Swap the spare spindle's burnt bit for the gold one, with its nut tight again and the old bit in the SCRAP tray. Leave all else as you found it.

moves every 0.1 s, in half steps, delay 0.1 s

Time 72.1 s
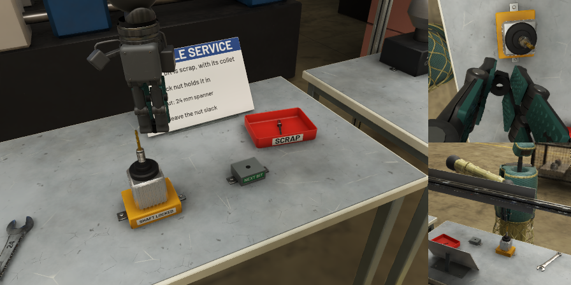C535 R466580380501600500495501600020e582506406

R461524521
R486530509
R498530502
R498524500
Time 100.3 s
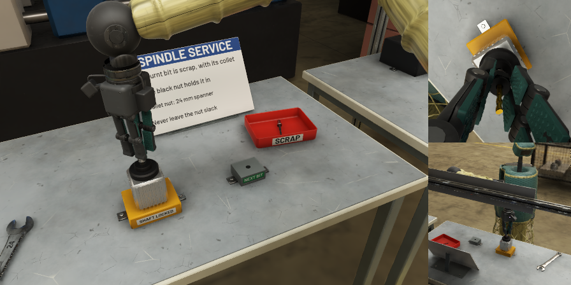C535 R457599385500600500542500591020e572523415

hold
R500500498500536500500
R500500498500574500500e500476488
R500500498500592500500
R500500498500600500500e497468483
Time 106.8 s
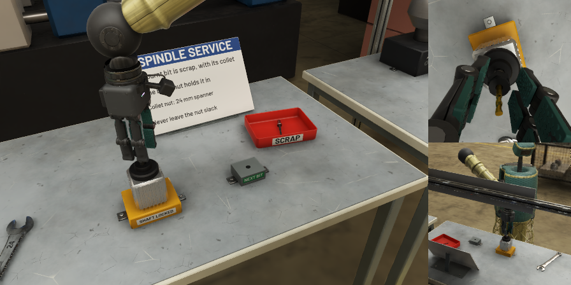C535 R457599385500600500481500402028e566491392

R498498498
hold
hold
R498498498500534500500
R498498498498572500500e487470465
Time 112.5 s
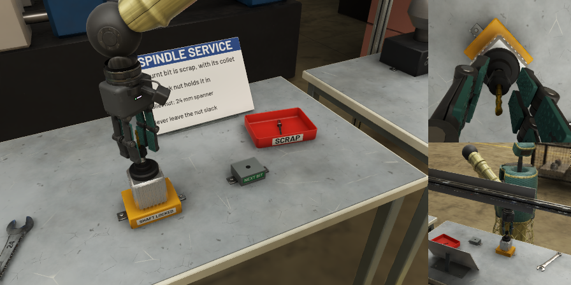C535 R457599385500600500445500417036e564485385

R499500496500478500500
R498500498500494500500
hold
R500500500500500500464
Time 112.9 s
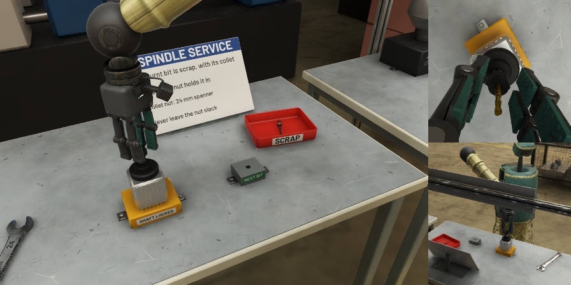C535 R457599385500600500459500409036e565488389

R500500500
hold
hold
hold
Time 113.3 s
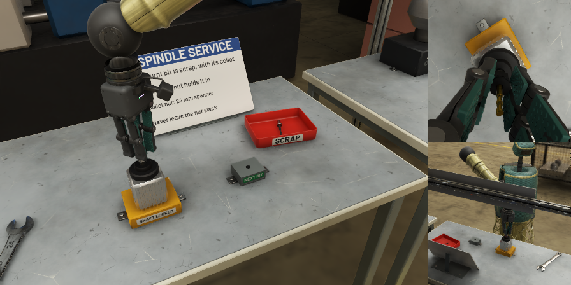C535 R457599385500600500459500409020e565489389

hold
R500498498500534500500
R500500498500570500500e483468462
R500500498500592498500
R500500498500600498500e472456439
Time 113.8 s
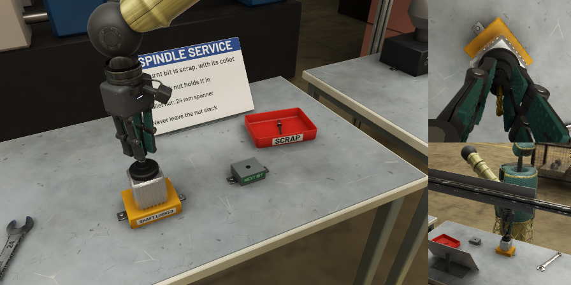C535 R457599385499600500439500421020e564485385

R500500498500594500500
R500500498500580500500
R500500498498552500500
hold
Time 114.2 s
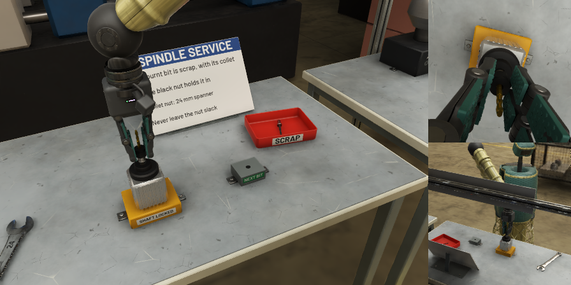C535 R457599385499600500404499471021e559477374

hold
R500500498500510500523
hold
hold
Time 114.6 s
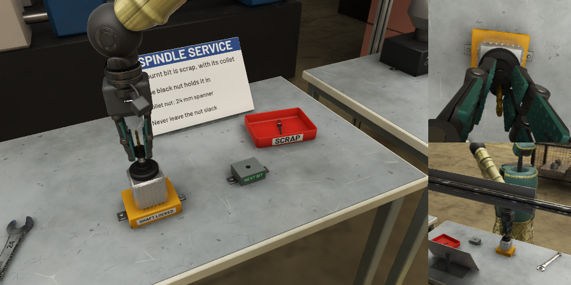C535 R457599385499600500403500478021e558476372

hold
hold
hold
hold
hold
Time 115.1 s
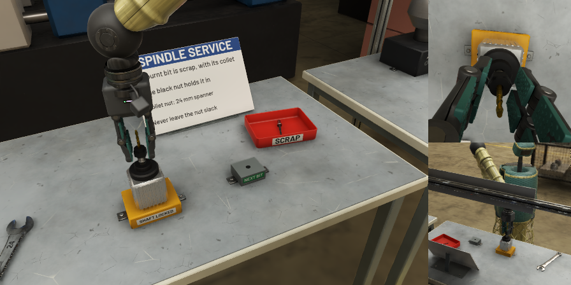C535 R457599385499600500402500480042e558476372

R500496500500502500536
R500480500
R500460500e517492497
R500434498e526486493
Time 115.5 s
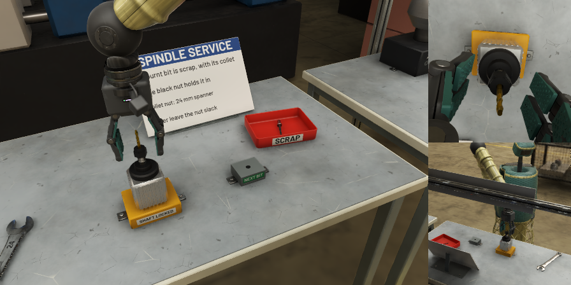C535 R457598385499600500402500481079e558476371

R500418500e531482486
R498410500e530480482
R498414498e526482483
R498432500e519486488
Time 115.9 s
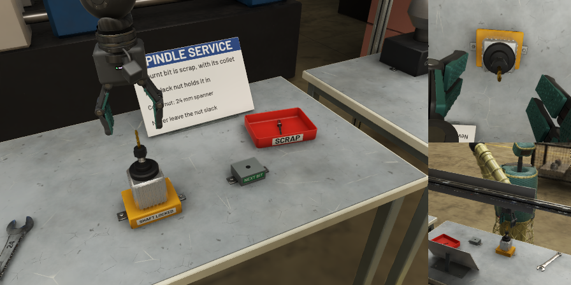C535 R457581385499600500402499481080e565472369

R500456500e512492492
R500478500e505496497
hold
hold
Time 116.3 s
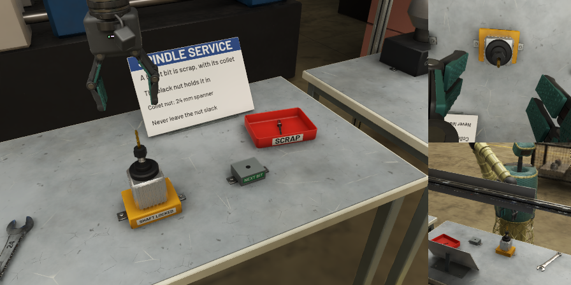C535 R457570385499600500402499482080e568469367

hold
hold
hold
hold
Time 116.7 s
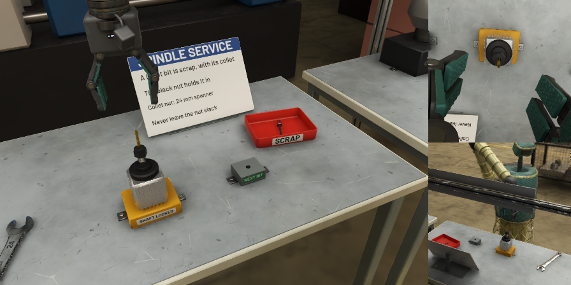C535 R457570385500600500402500481080e568469367

hold
hold
hold
hold
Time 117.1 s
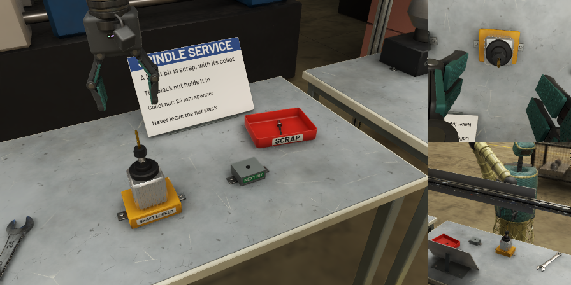C535 R457570385500600500402500481080e568469367

done
